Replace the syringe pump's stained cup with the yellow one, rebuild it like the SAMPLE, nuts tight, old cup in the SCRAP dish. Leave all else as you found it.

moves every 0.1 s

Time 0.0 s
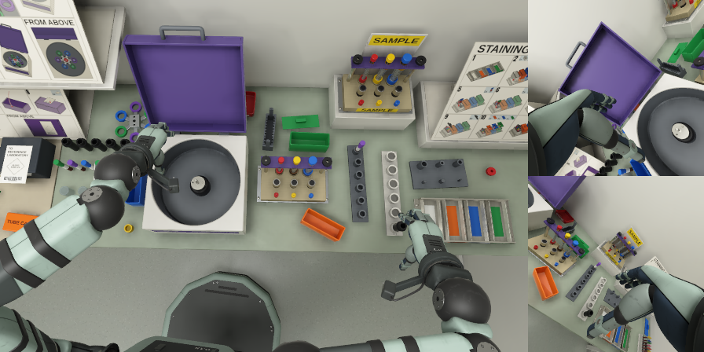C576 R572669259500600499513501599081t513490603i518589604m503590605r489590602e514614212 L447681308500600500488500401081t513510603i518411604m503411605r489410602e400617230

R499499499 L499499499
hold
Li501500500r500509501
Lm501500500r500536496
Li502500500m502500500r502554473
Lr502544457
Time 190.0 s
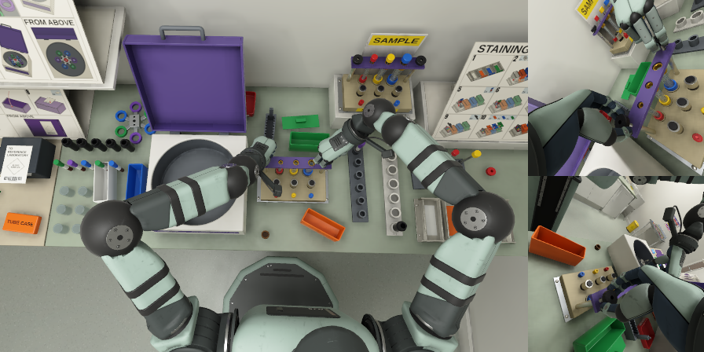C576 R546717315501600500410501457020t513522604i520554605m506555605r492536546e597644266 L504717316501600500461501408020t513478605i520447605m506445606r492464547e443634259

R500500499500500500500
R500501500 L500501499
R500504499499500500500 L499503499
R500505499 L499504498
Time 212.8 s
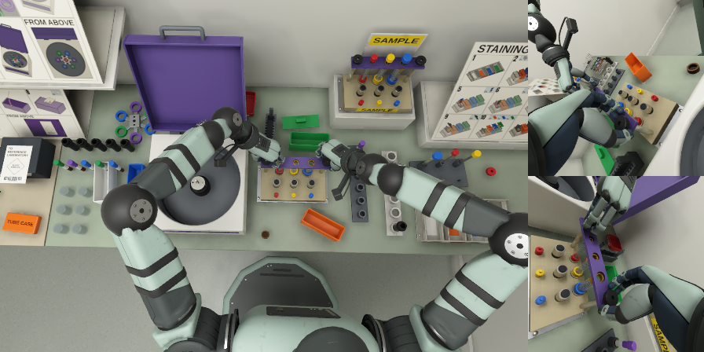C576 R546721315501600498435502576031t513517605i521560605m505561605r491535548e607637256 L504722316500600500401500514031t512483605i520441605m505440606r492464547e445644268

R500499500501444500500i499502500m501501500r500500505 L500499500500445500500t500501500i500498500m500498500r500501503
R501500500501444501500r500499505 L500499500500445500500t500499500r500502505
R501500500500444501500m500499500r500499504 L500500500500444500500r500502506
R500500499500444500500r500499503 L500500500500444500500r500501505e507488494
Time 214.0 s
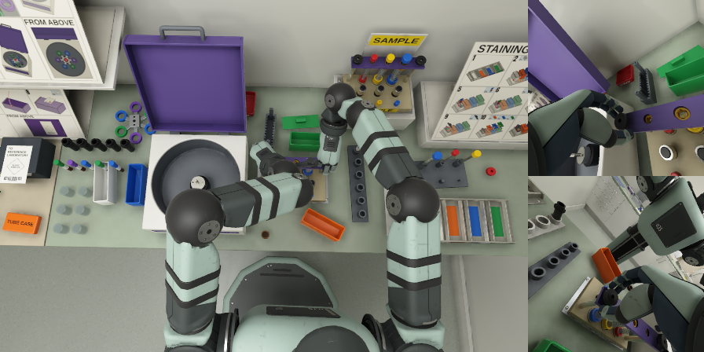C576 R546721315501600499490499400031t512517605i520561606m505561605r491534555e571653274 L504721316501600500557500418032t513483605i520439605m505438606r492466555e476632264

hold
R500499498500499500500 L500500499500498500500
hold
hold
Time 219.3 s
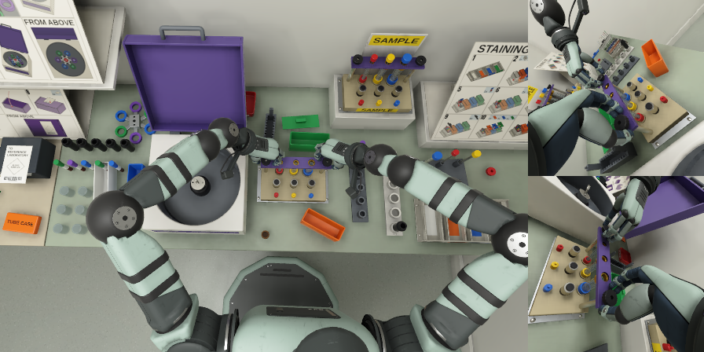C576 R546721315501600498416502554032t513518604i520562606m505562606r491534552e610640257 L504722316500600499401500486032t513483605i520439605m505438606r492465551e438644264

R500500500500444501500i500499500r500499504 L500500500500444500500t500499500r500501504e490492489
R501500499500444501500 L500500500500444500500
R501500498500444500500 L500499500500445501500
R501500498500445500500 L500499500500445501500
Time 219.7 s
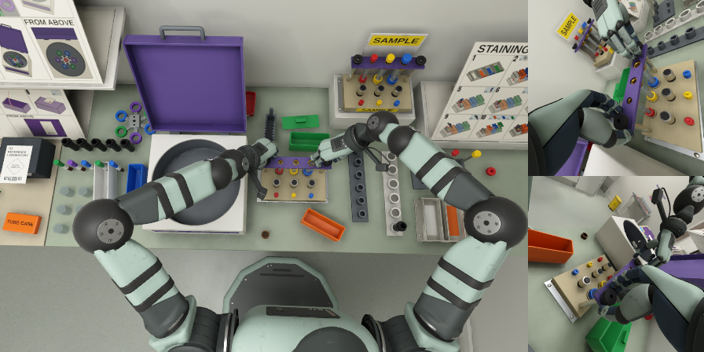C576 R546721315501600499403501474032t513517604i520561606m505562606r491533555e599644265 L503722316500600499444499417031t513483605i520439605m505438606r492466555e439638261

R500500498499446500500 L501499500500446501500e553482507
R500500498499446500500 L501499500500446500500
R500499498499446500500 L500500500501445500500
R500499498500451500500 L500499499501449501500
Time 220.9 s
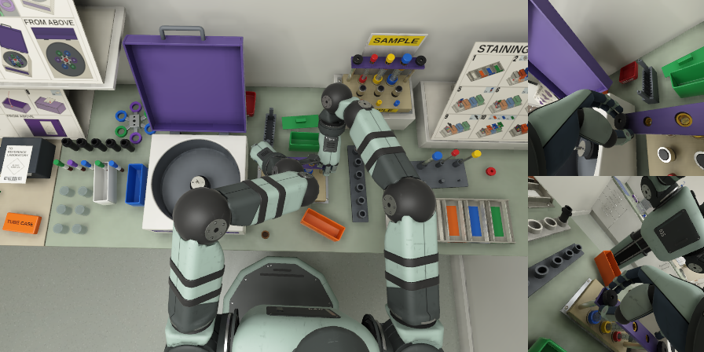C576 R546721315501600499493499400031t513517604i520561606m505562606r491533555e570654274 L504721316500600500560500420031t513482605i520439605m505438606r492466555e478633265

R500499498500501500500t500505500i500494500m500494500 L499499499500501500500t500494500i500505500m500506500
R500499498500502500500i500494500m500494500 L499499499500502500500m500506500
R500499498500503500500t500504500i500494500m500494500 L500499499500503500500t500495500i500505500m500506499
Rt500499500m500494500 L500499499500503499500t500500499i500505500m500501499
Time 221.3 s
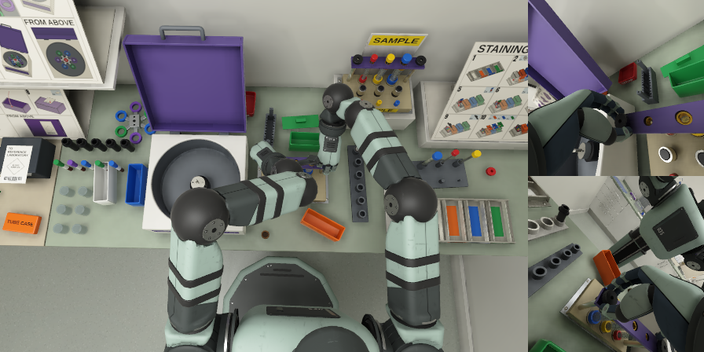C576 R546721315501600498490498401023t513520605i520555606m505555606r491533555e570654274 L504721316500600500557500418022t513478605i520444605m505444606r492466555e478633264

R500500499501502500500t500503499i500497499m500498499 L500500499500502499500t500498499i500501500m500502499
R500500499501505500500t501510498i499496498m500497498r500500499 L500500498500505500500t500492498i499502499m500505498r500500499
R500499499500511500500t501515496i499494498m499495497r500500497 L500500498500511500500t500488497i499504498m500506498r500500497
R500499499500522500500t502515496i499493498m499493497 L500499499500522500500m500506498
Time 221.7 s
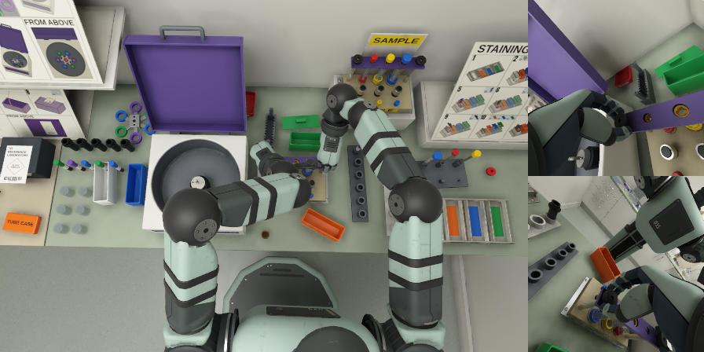C576 R546721315501600499477499403021t512522604i520554605m505555605r491534554e572653274 L504721316501600500546499411021t513477604i520444605m505444605r492466554e475632264

R499499499501539499500t501511498i499494499m500494498 L500499499500538500500t500490498
R499499499501550499500t501509498m500494498r500500498 L500499499500550499500r500500498
R499499499501553500500t501510498r500500498 L500500498501554499500r500500498
R500499500500553500500t501511497r500500498e549490483 L501500498501554499500
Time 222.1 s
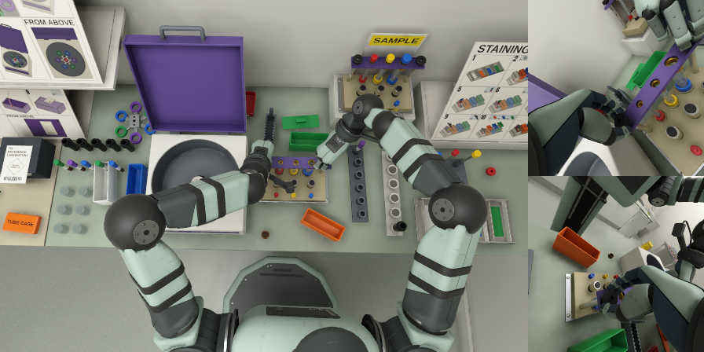C576 R546721315501600499418500443021t513521604i520554606m505555605r491534551e588647270 L503722316500600500476500403021t513477604i520444605m505444605r492466551e453632262

R500499500500555500500t501510498r500500498 L501499498500555500500r500500498
R500499500501555500500r500501498 L501499499500556500500
R500498500501555500500r500501498 L501499499501557499500
R501498500501555500500t501512497i499494498r500501498 L501499498501557499500r500499498
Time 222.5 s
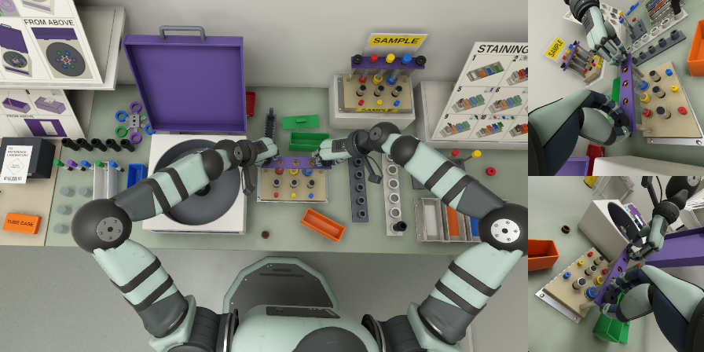C576 R546721315501600498402502521021t512521605i520554606m505555605r491534549e607644261 L503722316500600499412500452021t513477605i520444605m505444605r492466549e436640261

R501499500501556500500t502513497i499493498m500493498 L501499499501556499500
R501499500501556499500t502515496m500492497r500501499 L501499499501556499500t500488497i499505499m500507498
R501499499500556499500r500501499e483485498 L501499498501556500500t500486496i499506499r500499499
R500499499500555500500i498492497r500501499 L500499498500556500500m500507498
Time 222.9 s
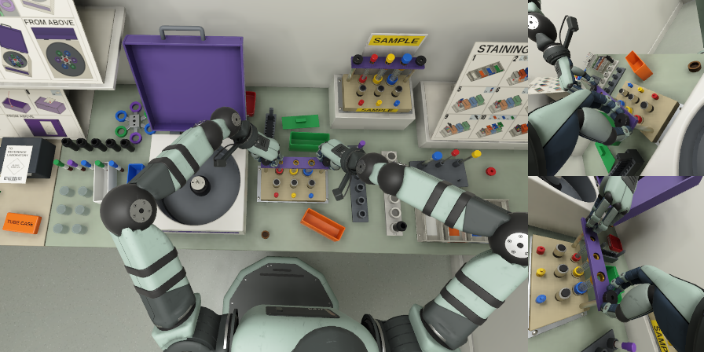C576 R546721315501600498450502587020t512522604i521554606m506556606r491536547e608638256 L503722316501600500406500533020t514477605i520444605m505444606r492464548e445644268

R501499499501555499500 L500500498500556500500m500508497
R501499499501556499500t503513496 L500500498500555500500i499507498
R500499499500556499500 L500499498500555500500
R500499499500553499500 L500500498500552501500
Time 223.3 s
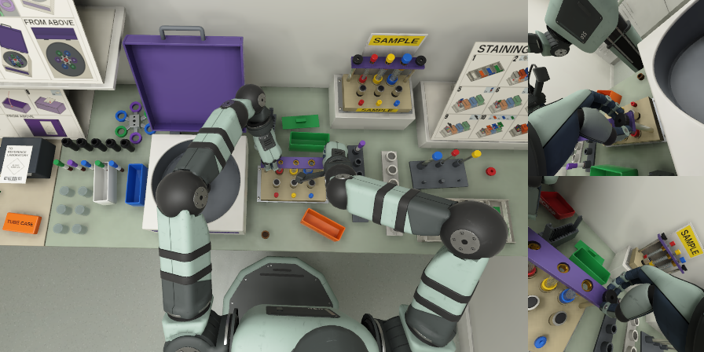C576 R546721315501600498529501596020t514522604i521554605m506555606r491536547e584631259 L504722316501600500461500592020t514477604i520444605m505444606r492464547e466649276

R500499498500544499500t501513497 L500500498500543501500
R500499498501531499500t500509498i499494499m499494498 L500499498500530500500
R500499498500516499500t500510497i498493498 L500499498500515500500
R500499498500505500500t501511497
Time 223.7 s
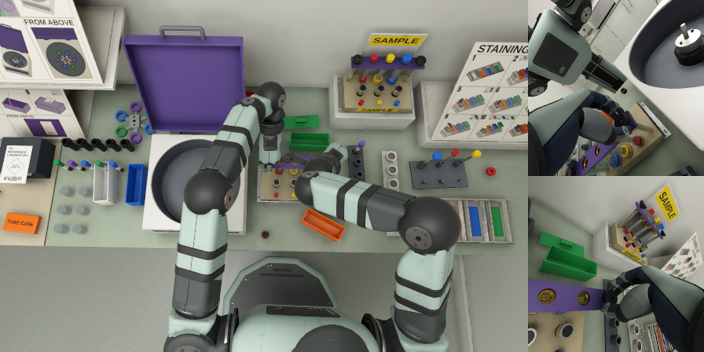C576 R546721315501600499563500578021t513522604i520554606m505555606r491536547e568633261 L504722316501600500498500600020t513477604i520445605m505445606r492464547e478652277

Rm500493497
Rt501512497i499492498
Rt501514497m500492497
Rt501514496i499491497
L499499497
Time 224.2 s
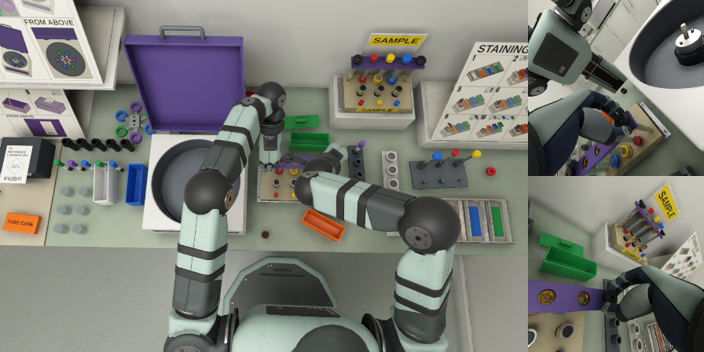C576 R546721315501600499563500577020t514522604i521554606m506555606r491536547e568633261 L504722316501600500497500600020t513477604i520445605m505445606r492464547e478653277

hold
hold
R500499498500493500500t500512497i498493498 L500499497500493500500t499487497i500505499m500507498
R500499497499484500500t500506499i499497499m500497499 L500499498500484500500t500494499i500502500m500503499
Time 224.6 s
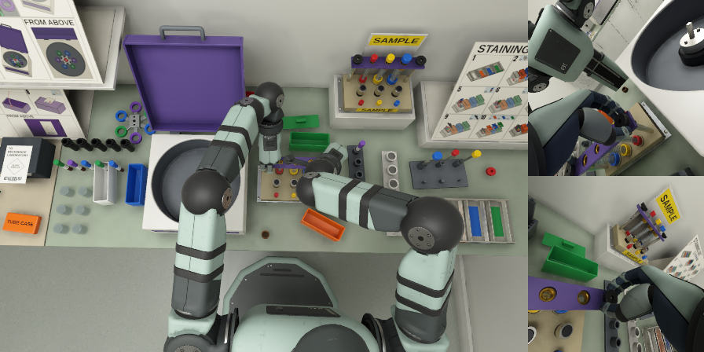C576 R546721315501600499558500582020t514522604i520554605m506555606r491536547e569633261 L504722316501600500490500599020t512478605i520445605m505445606r492464547e477652277

R501499497499467501500t500499500i501500500m500501500 L500499498500468500500t501500500i500499500m500499500
R500499498499452501500i501500500 L501499497500453500500t502500500
R500499498500445501500t499499500m500501500 L501498497500446500500t502501500i499499500m500499500
R500499498500444501500i499500500m500501500 L500498498500445500500i500499500m500499500
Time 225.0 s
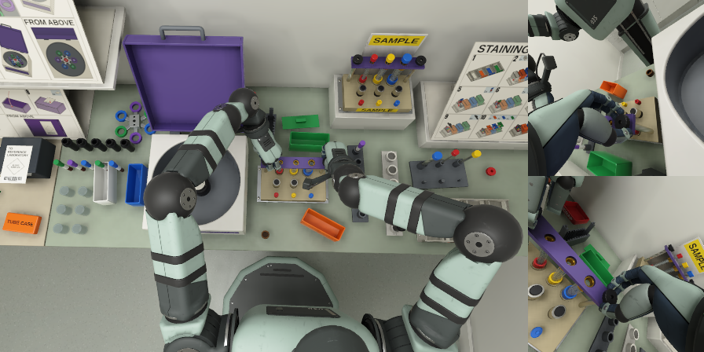C576 R546721315501600498492502600024t514521605i522556606m506557606r491536547e589631258 L504722316501600500428500570024t512480605i520444605m505443606r492464547e461647274

R499498498500444501500t500498500i499501500m500502500 L501499498500445500500t501500500i500497500m500498500e449492485
R499499499500444501500t500495500i499506500m500505500r500499501 L501499499500445500500t501503500i500496500m500496500
R500499500500444501500t499497500i499506499m500505499r500499504 L500499499500445500500t501503499m500496500
R501499500500444501500i499504499m500502499r500499505 L500499499500445500500
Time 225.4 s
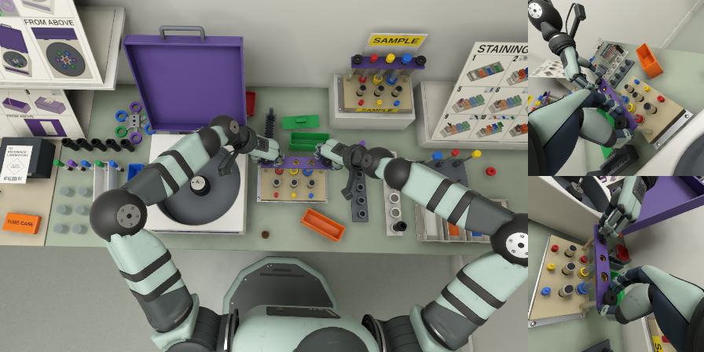C576 R546721315501600498421502561032t513517605i520561605m506562606r491535549e608638256 L504722316500600500400500494031t513483605i520440605m505440606r492464547e441644266

R501500500500444501500i500501500r500500505 L500499500500445500500t500501500i500499500r500501503
R501500499500444501500r500499505 L500499500500444500500t499500500r500501504e492491488
R501500499500444500500 L500500500500444500500t499499500i500499500r500501504
R501500499500445500500i500499500 L500500500500444501500r500501505
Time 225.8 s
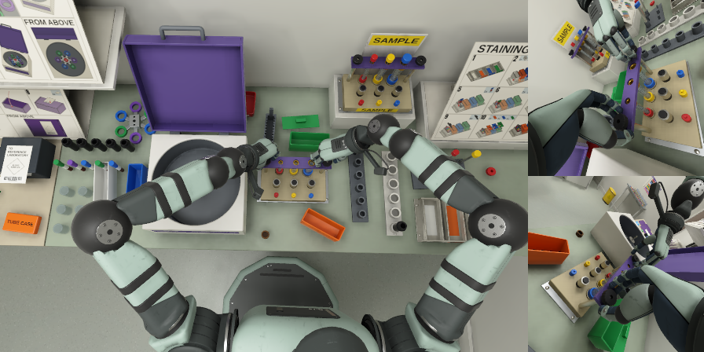C576 R546721315501600499402501482032t513517605i520562606m506562605r491534555e603643263 L503722316500600499437500422032t513483604i520439605m505439606r492465551e437639260

R500500498499446500500r500500501 L501499500500445501500
R500500497499446500500 L501499500500446500500m501500499r500501503e554483507
R500500498499446501500 L500499500500446500500
R500500498499446500500 L499499500500445501500
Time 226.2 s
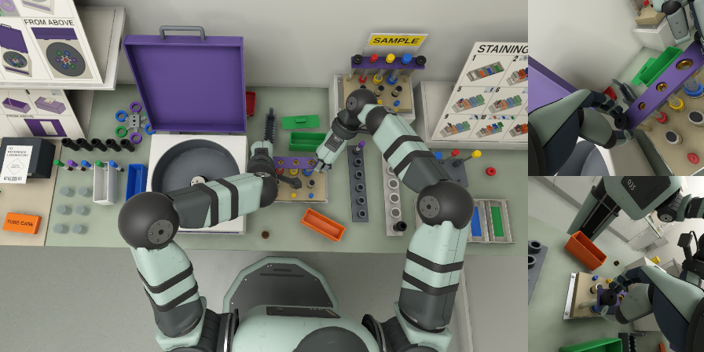C576 R546721315501600499446499416032t513517605i520561606m506562605r491534555e584649272 L503721316501600499513499401032t513483604i520439605m506439605r492466555e458631262

R501499498500451500500 L500499499500450501500
R500498498500459500500 L501499499501458500500
R500499498500475500500 L501499498501474500500
L500499498500490500500
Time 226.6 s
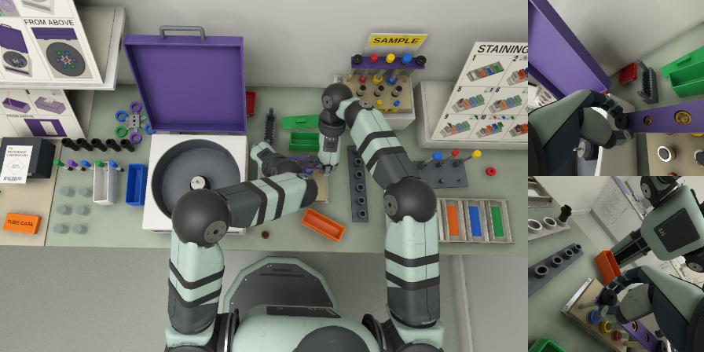C576 R546721315501600499493499400032t513517605i520561606m506562605r491534555e570654274 L504721316500600500559500420032t513483604i520439605m506439605r492467555e478632264

R500499498500499500500
L499500499
hold
hold
L500500500
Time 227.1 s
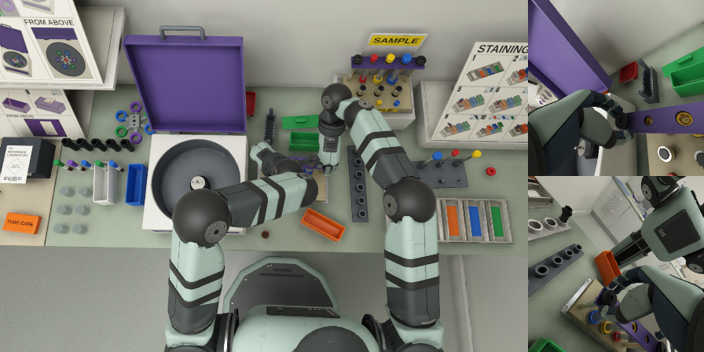C576 R546721315501600499493499400032t513517605i520561606m506562605r491534555e570654274 L504721316501600500560500420032t513483604i520439605m506439605r492467555e478633264

hold
hold
hold
R500500499500501500500t500503500i500496500m500497500 L500500499500501500500t500497500i500503500m500502500
R500500499500502500500t500505500i500494500m500495500 L500500499500502500500t500495500i500505500m500504500
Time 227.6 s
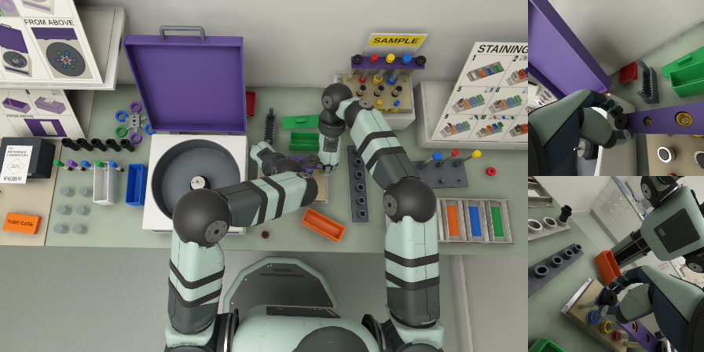C576 R546721315501600499492499400029t513519605i520559606m505560605r491534555e570654274 L504721316501600500559500419029t513482604i520440605m506440605r492467555e478633264

R500500498500502500500t500505500i500494500 L499499499500502500500
R500499498500502500500t500505500i500494500m500495500 L499499499500502500500t500496500i500505500m500504500
R500499498500503500500t500499500i500494500m500495500 L500499499500502500500t500501500i500505500m500504500
R499499498500504500500t500501500i500498500m500499500 L500499499500504500500i501500500m500504500
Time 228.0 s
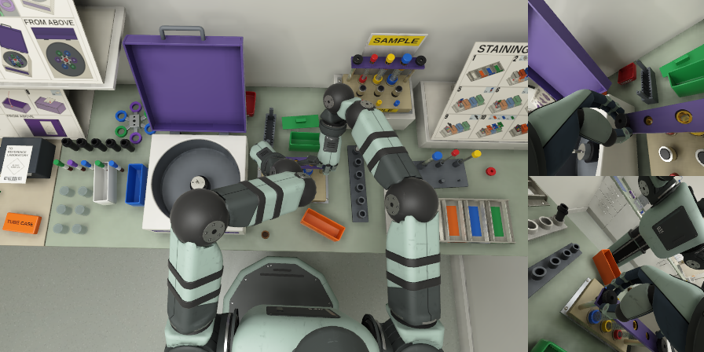C576 R546721315501600499488499401023t513520605i521554606m506556606r491534555e571654274 L504721316500600500556500417024t513480605i520444606m506444605r492467555e478632264

R499499499500509499500t500507498i499497499m500498499 L500499499500509500500t500496499i500502499m500500499
R500499499501517499500t501514497i499495498m499497498r500500498 L500500499500518500500t501490498i499504499m499503499r500499499e480499501
R500500499501533500500t502516495i498492497m499494497 L500500499500534499500t501487497i499507498m499504498r500500497
R499499499501548500500r500500497 L500499498500548499500t500490498i499505499
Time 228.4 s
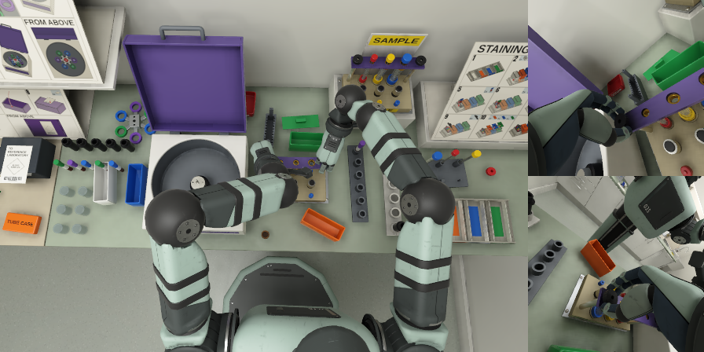C576 R546722315501600499452500412020t512523604i520554606m505556605r491534554e577652274 L504722316500600499521499402020t514478604i520445605m505444605r492466553e468631263

R499499499500553500500t503515496i498491497m500493498 L500499498501553499500t500490498i499505499m500504499r500500498
R499498499501553500500r500500498 L500499498501553499500m500505499r500500498
R500498499501554500500r500500498e548489480 L500499499501554499500i499506498r500500498
R500498499501555500500 L501499499501556500500t499490497r500500498
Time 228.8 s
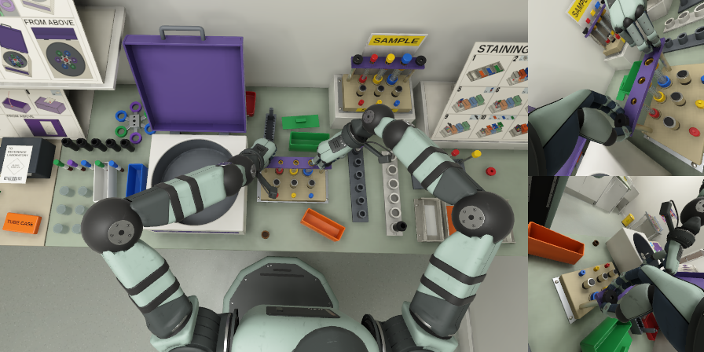C576 R546721315501600499403501474020t512522604i520554605m505555605r491534551e597645266 L503722316501600500445500417020t514477604i520445605m504445605r492466551e442636261

R500498499501555500500t502514496i499492498m500495498r500500498 L501499499501557500500r500500498
R500498500501555500500t502512497i499493498r500501498 L501499499501557499500e490519509
R500498500500555500500t502514496r500501498 L500499499501556499500t499489497r500499498
R500498499500556500500t503515496i498492498m500494498r500501498e505490489 L500499499501556500500t499487497m501505498
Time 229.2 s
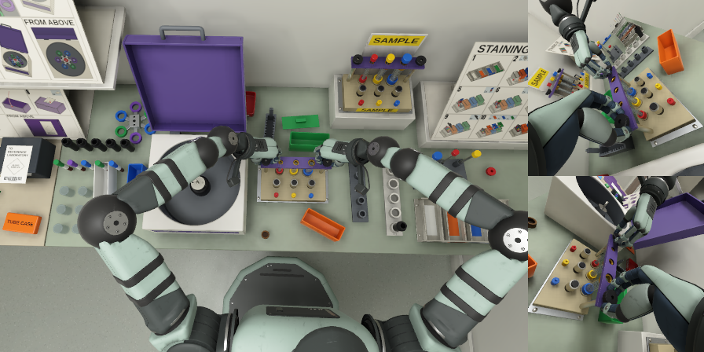C576 R546722315501600498416502554020t511523604i521554605m505556605r491535549e610641257 L503722316501600500401501486020t513478604i520445605m504445605r492466549e437643263

R500498499501556500500r500501498 L500499499501556500500t499486497i499506499
R500499499501555499500 L500499499500555500500r499499499
R500499499500555499500i498491497m500492497r500501499 L500499499500555500500t499487496i499507498
R500499499500556499500 L500499499500556500500
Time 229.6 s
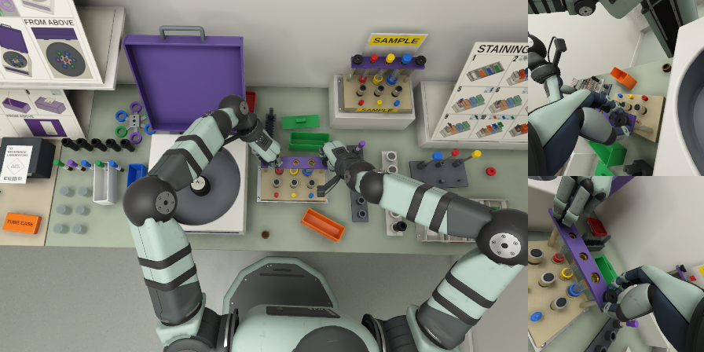C576 R546721315501600498483502598020t512523604i520555606m505556605r491536547e599634257 L503722316501600500423501564020t513476604i520444606m505444605r491464547e453646272

R500499499500556499500 L501500498501556500500
R500499499501555499500e435501512 L501500498501554501500
R500499499501547499500t502511497m500494498 L500499498500546501500
R500499498500536499500t502510497i499492497m500495498 L500499498500535501500
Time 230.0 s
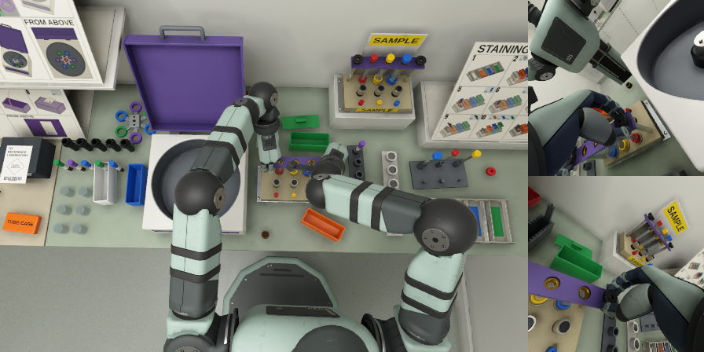C576 R546721315501600499554501584020t513523604i520554606m505556605r491536547e574632261 L503722316501600500486500599020t512477604i520445605m505444605r491464547e474651277

R500499498500520499500t502510498i499492498 L501499498500519501500
R500499498500507500500 L501499498500506500500
Rt502511497m500494498 L500499498500501500500
Rt502513497i498491498
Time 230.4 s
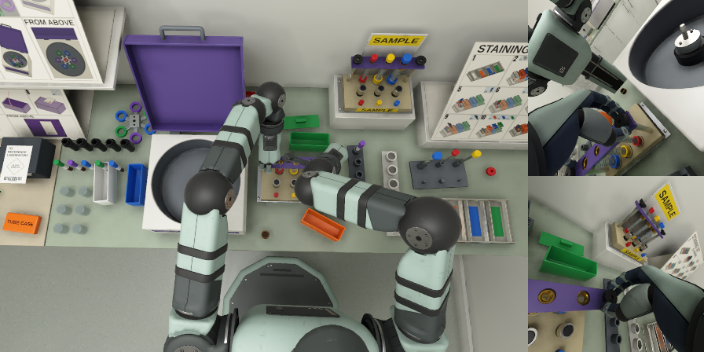C576 R546721315501600499563500577020t513523605i521555606m505556605r491536547e568634261 L504722316501600500498500600020t512477604i520445605m505444605r491464547e478652277

R500499498500499500500t502511497i498492498 L500499498500499500500t500491498i499506499m500506498
R500499498500494500500t501504499i499497499m500498499 L500499498500494500500t500496499i500502499m500502499
R500499498500486500500t500499500i500500499m500501500 L500499498501486500500t500501500i500499500m500499500
R500499498500469500500i500501500 L500499498501469500500
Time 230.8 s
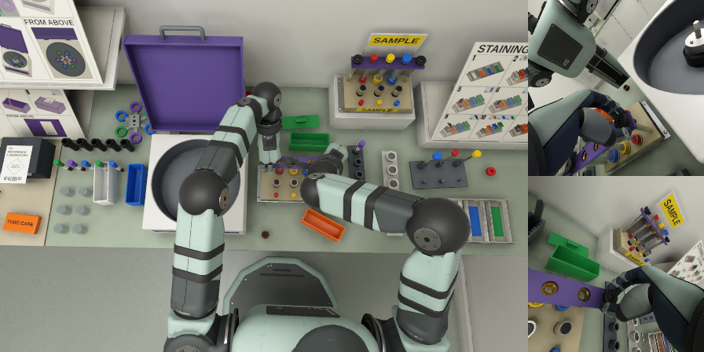C576 R546721315501600499550501586022t513522605i521556606m505557605r491536547e571633261 L504722316501600500482500598023t512478604i520444605m505443605r491464547e475652277

R500499499500453501500t499499500m500501500 L501499498500453500500i500499500m500499500
R500499498500446501500t499499500i500501500m500501500e565503493 L501499498500446500500t501500500i500499500m500499500
R500498498500445501500t499497500i500502500m500503500 L501499498500445500500t501502500i500497500m500497500
R501499499500445501500t500495500i500506499m500505500r500499502 L501498499500445500500t501503500i500497500e448493486
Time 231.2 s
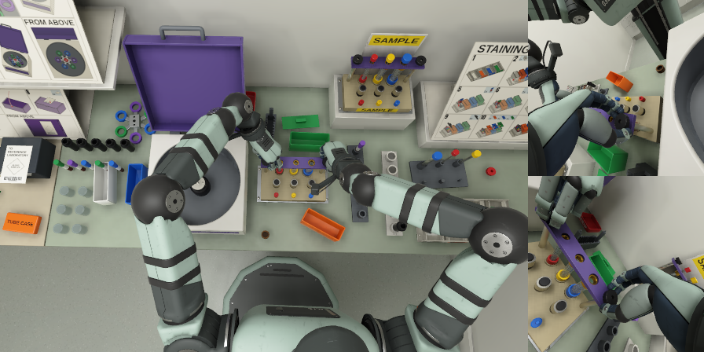C576 R546721315501600498473502596027t512520605i521558606m505560605r491536547e596633257 L504722316500600500416500554027t512480604i520442605m505441605r491464547e456646273

R501499499500444500500t500496500r500498505 L500498499500445500500t501503500
R500499500500444500500t500498500i499503500m500501500r500498506 L500499499500445500500m500499500
R500499500500444501500i499500500r500499505 L500499499500445500500t500501500i500499500r500500501
R500500500500444501500r500500504 L500499500500445500500i500499500r500501504
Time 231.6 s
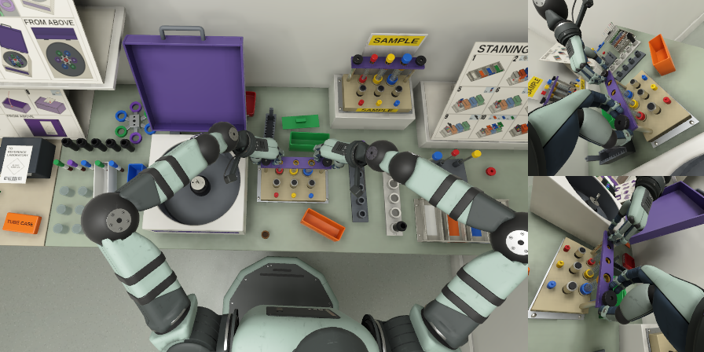C576 R546721315501600498411502545033t512517605i520562605m505562605r491534553e610640257 L504722316500600500403500475031t513483604i520440605m506439605r491464548e437644265

R501500500501444501500 L500499500500445500500
R501500499500444500500 L500500500500444500500r500501505
R500500498500444500500 L501500500500444500500r501501504e523484500
R500500498499445500500 L500499500500445500500r501501504
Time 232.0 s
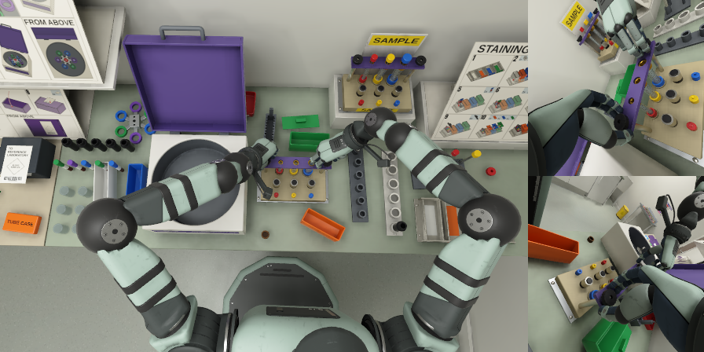C576 R546721315501600499407501464032t512517605i520562605m505562605r491534555e599645265 L504722316501600499453500412031t513483604i520439605m506439605r492466554e439638261

R501500498499447500500 L500499500500446501500
R501499498499446500500 L500499500500446501500r500500501
R501499497500446500500 L500499499500445501500
R500499497500450500500 L500499499500449500500e559504508
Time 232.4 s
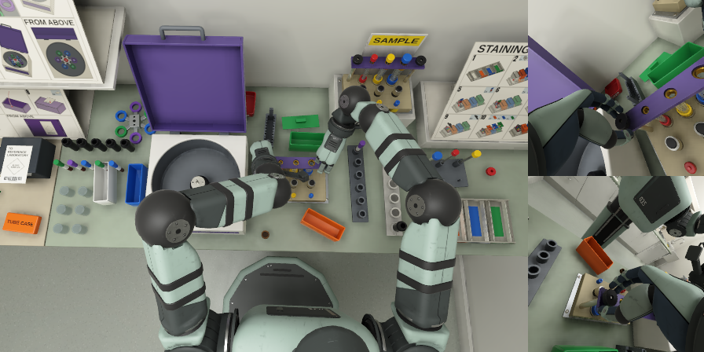C576 R546721315501600500461500408032t512517605i520562605m505562605r491534555e579650273 L504721316500600500530499405031t513483604i520439605m506439605r492466555e465631263

R499499498499458500500 L501499499501456500500
R499499499499474500500 L500500499500472500500e533506502
R500500499500490500500 L500500498500489500500
R500499498
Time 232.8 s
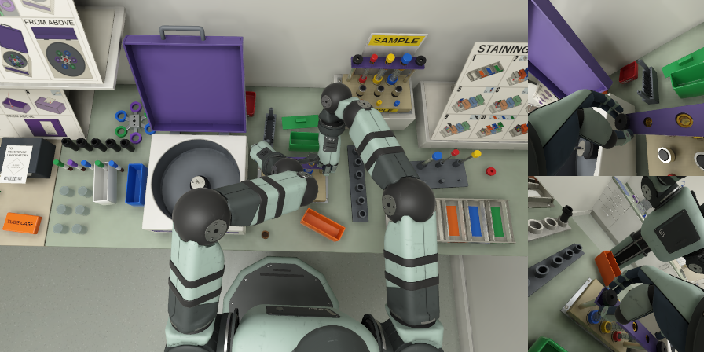C576 R546721315501600499493499400032t512517605i520562605m505562605r491534555e570654274 L504721316501600500560500420031t513483604i520439605m506439605r492466555e478633264

hold
Rt500502500i500499500m500499500 Lt500499500i500501500m500501500
R500500499500501500500t500505500i500495500m500495500 L500500500500501500500t500496500i500505500m500505500
R500500499500502500500t500506500m500495500 L500500500500502500500t500495500
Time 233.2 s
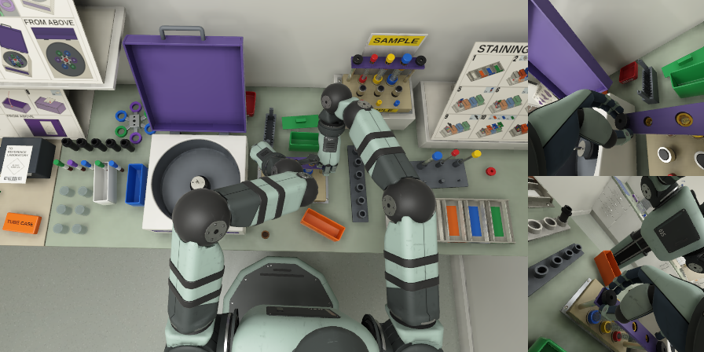C576 R546721315501600499492499400027t512520605i520559605m505559605r491534555e570654274 L504721316501600500559500419027t513481604i520442605m506442605r492466555e478633264

R500499498500503500500t500505500i500495500m500495500 L500499499500503500500i500505500m500505500
R500499498t500505500i500495500m500495500 Lt500496500i500505500m500506500
R500499498500502500500t500500499i500495500m500494500 L500499499500502500500t500499500i499501500m500501500
R500499498500503500500t500504499i500499499m500498499 L500500499500503500500t500492498i499504499m500504498r500500499
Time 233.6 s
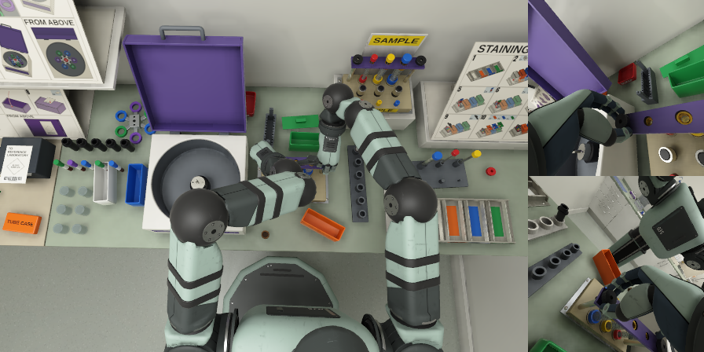C576 R546721315501600499489499401022t512520605i520555606m505555606r491534555e570654274 L504721316501600500556500417023t513479605i520444606m506444606r492466555e478633264

R500500499500508500500t501512497i499496499m500496498r500500499 L500500498500508500500t501484495i498507497m499507496r500500497
R500500499501515500500t502520494i499493497m500493496r500500498 L500499498500515500500t502481494i499510497m499510496
R500499498501530500500t503522493i499491497m500491496 L500499499500530500500
R500499498500546499500i499490497m499490496r500500498 L500499499500546499500t501482494i499511497m500510496r500500498
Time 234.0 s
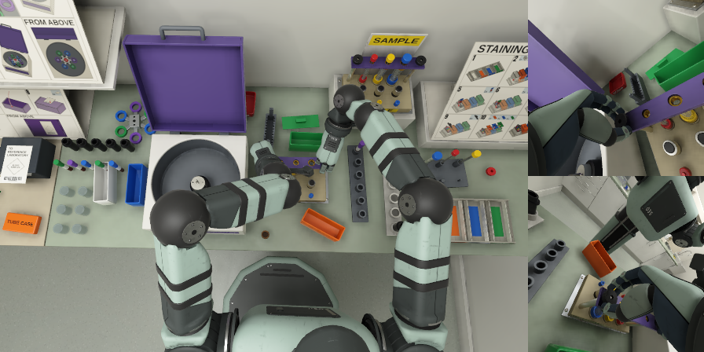C576 R546721315501600499456500410019t511523604i520554605m506555605r491534553e576651274 L504722316500600499525499403019t514477604i520446605m505445605r492466552e470631263

R500499498500553500500r500500498 L500499498500553499500r500500498
R500498499501554500500r500500498 L500499498501554499500i498509497r500500498
R500498499501554500500r500500498e549491482 L501499498501555499500e440522498
R500498499500554500500 L501499498501555499500t500482494i498510497r500500498
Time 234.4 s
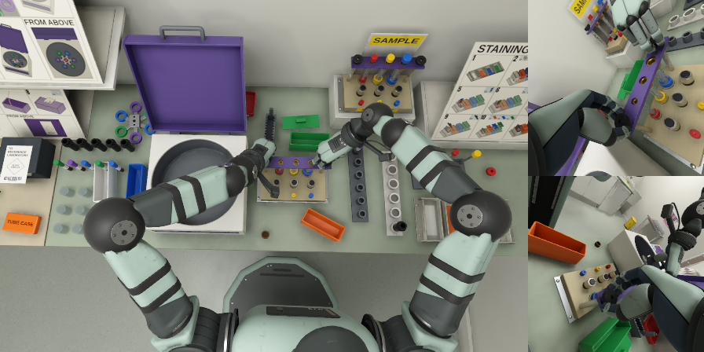C576 R546722315501600499404501470019t511523604i521554605m504555605r491534551e597646267 L503722316501600499448500415019t514477604i520445605m505445605r492466550e444635261

R500498499500555500500r500500498 L501499498501556500500
R500498499501556500500 L501498498501557500500
R500498499501555500500 L501499499501557500500r500499499
R499498499501555500500t505520493i498491497r500501498 L501499499501556499500
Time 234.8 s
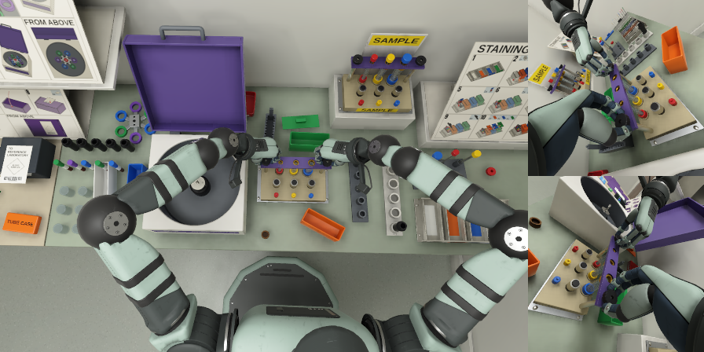C576 R546722315501600498413502550019t510523604i521554605m504555605r491534549e611643258 L503722316500600500402500481019t515477604i520445605m505446605r492466548e437642263

R499498499500556499500 L500499498500556499500
R500498499500556499500e475483502 L500499498500556500500t496481494m500508497r500499499
R500498499501556499500t508520494r500501499 L500499497500556500500
R500499499501556499500 L499499497500556500500
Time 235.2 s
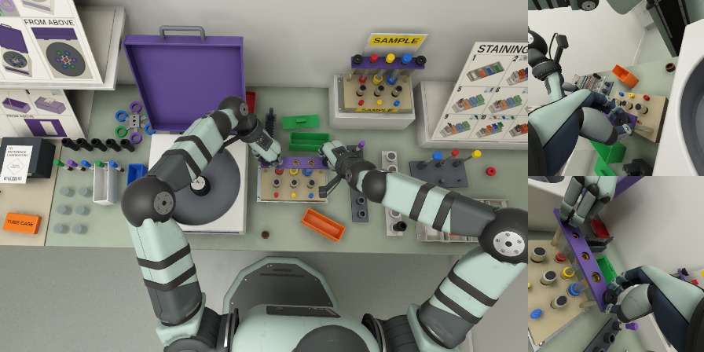C576 R546721315502600498478502598018t507525604i521555605m504555605r491536547e601635257 L504722316501600500420501560018t519476604i519445605m504446605r492465547e452646272

R500499499501556500500t511519494i497490497m500488495 L499499498501556500500t491482494r500499499
R499499499501556500500 L499500499500556500500
R501499499500550499500 L499500498500548501500
R500500499500539499500t512519494 L500500499500538500500t490484494i499510497
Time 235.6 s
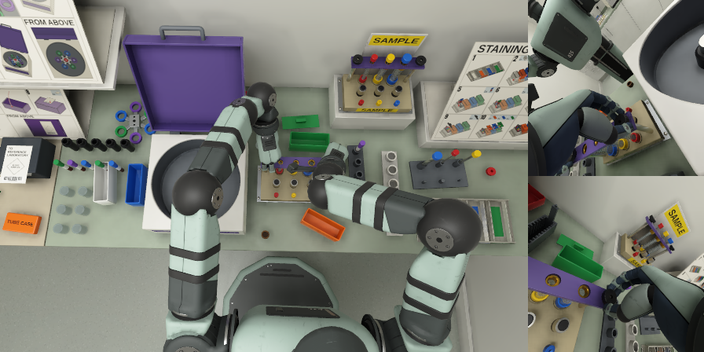C576 R546721315501600499551500586019t510524604i520555605m505556605r491536547e575632261 L503722316500600500483500599017t519475604i519446605m504445605r492464547e473651277

R500500499500524500500 L501499499500523500500
R501500498500510500500 L502499499500509500500t488485494m501511495
Rt504518494
L504499498501500500500t488487495i499506498m501513495
